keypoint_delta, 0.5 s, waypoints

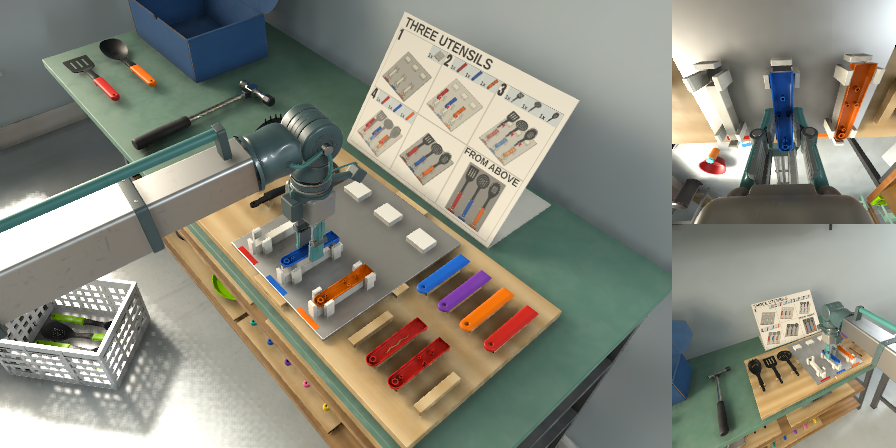R -44 703 640, -4 100 -4, 63 0 -77, 21. Base. Camera 776, 0 71 70, 100 0 0

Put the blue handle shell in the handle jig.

R498510498520501489493501522 B500500500
